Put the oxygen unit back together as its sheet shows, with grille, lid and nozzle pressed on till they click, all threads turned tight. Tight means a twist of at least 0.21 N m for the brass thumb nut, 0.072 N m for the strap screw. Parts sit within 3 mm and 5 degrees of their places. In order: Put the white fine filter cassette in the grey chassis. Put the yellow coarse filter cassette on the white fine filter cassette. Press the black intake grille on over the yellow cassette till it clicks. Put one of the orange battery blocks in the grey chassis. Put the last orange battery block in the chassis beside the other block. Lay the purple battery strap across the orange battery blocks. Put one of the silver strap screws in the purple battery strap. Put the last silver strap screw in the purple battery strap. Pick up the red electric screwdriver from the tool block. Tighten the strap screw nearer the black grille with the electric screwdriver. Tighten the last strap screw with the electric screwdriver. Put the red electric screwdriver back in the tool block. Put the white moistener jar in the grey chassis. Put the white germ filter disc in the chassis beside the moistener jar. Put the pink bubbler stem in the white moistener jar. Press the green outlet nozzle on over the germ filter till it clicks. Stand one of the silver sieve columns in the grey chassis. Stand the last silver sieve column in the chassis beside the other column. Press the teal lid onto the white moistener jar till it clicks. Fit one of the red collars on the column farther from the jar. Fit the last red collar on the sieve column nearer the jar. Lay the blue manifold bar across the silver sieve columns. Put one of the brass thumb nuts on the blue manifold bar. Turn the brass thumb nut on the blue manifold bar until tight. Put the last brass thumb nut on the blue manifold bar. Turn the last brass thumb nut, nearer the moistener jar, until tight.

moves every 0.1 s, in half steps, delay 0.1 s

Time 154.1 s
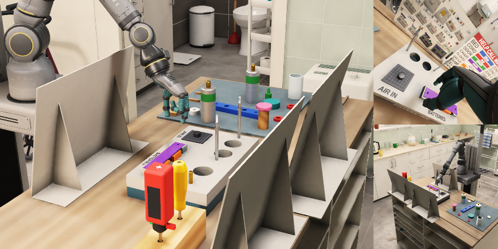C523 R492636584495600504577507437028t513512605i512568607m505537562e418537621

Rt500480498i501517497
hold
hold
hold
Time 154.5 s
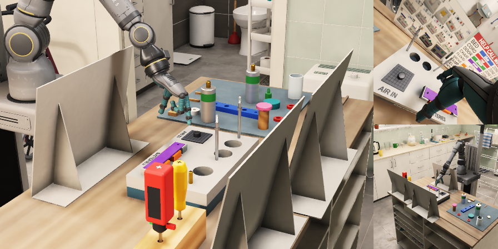C523 R492636584495600504577507437059t513491604i513588604m505537562e418537621

hold
R502500522500504500500t500505501i500495501
R507500550501508498500t500509500i499490498
R509500587499512497500t500512496i499489495e497498548
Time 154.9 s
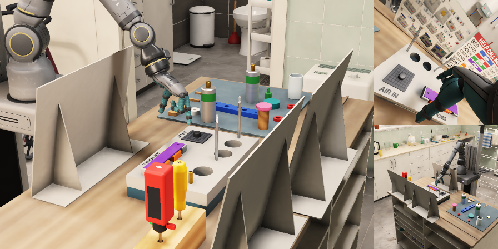C523 R492636586495600504577507436056t513492604i513585605m505537562e418537621

R509502611499514497500t500513489i500488488e495500558
R507506627498512499500t500511487i501489488
R507508633496508499500t500510490i501490492
R503512636t501511495i501490497
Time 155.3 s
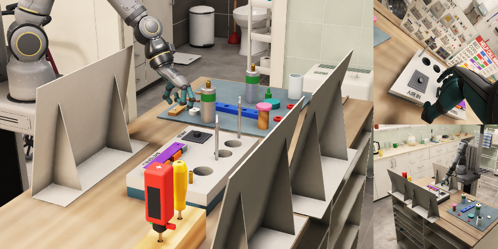C523 R494637604496600504572506431032t513508594i513569593m505537562e418536630

R501514637499500497500t501510498i501489500
R496516638499496497500t501512499i501489500
R494518637499492497500i501495500
R490522638499488497500i500496500
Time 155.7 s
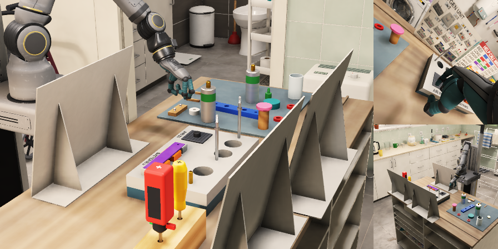C523 R494639626497600503572504431013t514521590i514556592m505537562e417538639

R488526637499484497500t500501501i500499500
R484530635499480497500t500495500i501495499m500500499
R481534632499476497500t500497500i500499500m499500500
R479544627499470497500t500501500
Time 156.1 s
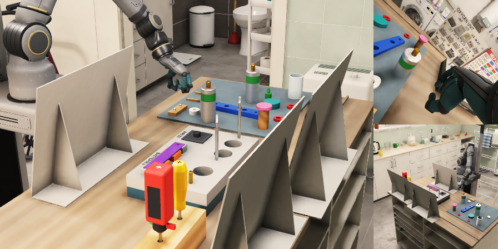C523 R492643649499600501578502438010t514522591i515553591m505537562e416540648

R477552620499468497500t500504499i500498499m500500499
R479560599501470498500t500501500i500501500m500500501
R483562573501476498500t500501500i500499500
R488556543t501501500i500501500m500500501
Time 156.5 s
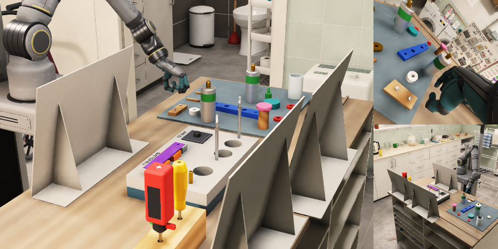C523 R489652668500600500588500452008t514524590i515553591m505536562e416546658

R493544519502492501500i500501500
R497530507t500501500
R500520500
hold
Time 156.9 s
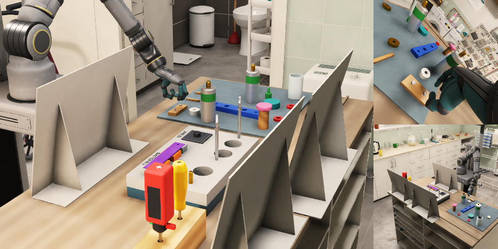C523 R487659672500600500590500456008t515525590i515554591m505536563e416551664

hold
hold
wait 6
R501510498498500499500
R501520498
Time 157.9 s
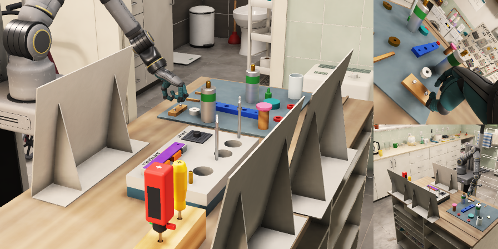C523 R488660672500600501590501456008t514525590i515554591m505536563e417551665

R501526498498498499500
R501528498
R499530497
R499528497
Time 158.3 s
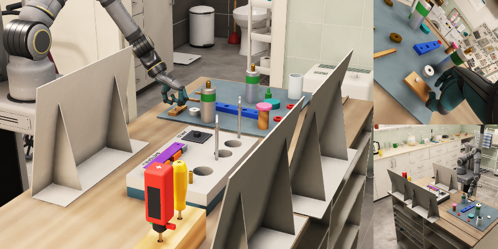C523 R488664672500600500590500457008t514525590i515554591m505536563e417554668

R501520498
hold
hold
hold
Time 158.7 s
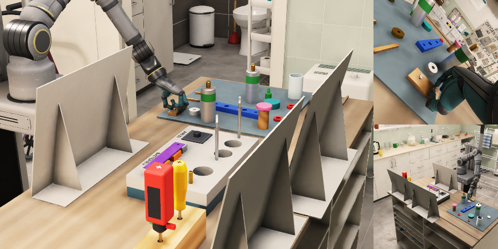C523 R488668672500600500590500457008t514525590i515554591m505536563e418557670

hold
Rt500504500i500495500
hold
Rt500504500
Ri500495500
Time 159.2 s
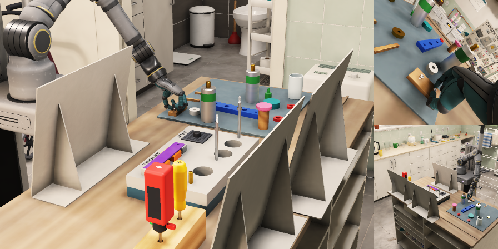C523 R488668672500600500590500457003t514528590i515550592m505536563e418558670

Rt500502500i500495500
Rt500498500i500499500
Rt500499499i500500499m500500499
Rm500500498
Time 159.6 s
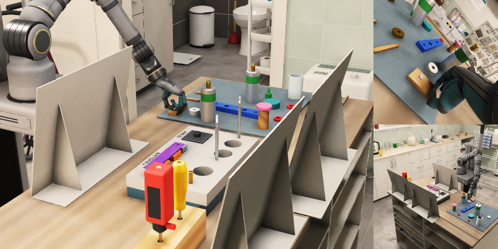C523 R488668672500600500590500457002t514528591i515548592m505536562e418558670

Rt500502499i500498499
Rm500500498
Rm500500498
hold
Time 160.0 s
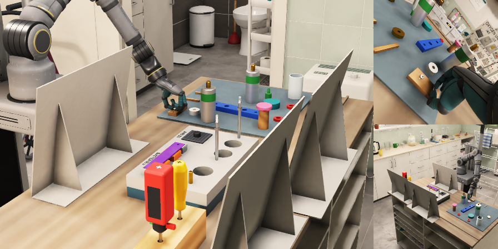C523 R488668672500600500590500457001t514528590i515547591m505536560e418558670

hold
R501474496
R503446493
R510414478501498498500
R520396460500494500500
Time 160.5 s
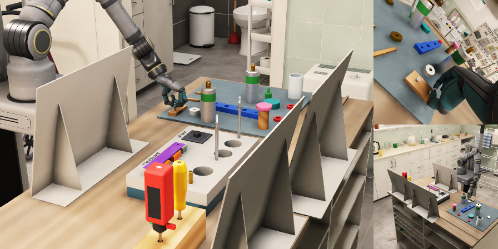C523 R488663671500600500590500457001t514528590i515547591m505536559e417555668

R529386442500492500500
R534386427500488500500
R537392414500486500500
R537398405500484500500
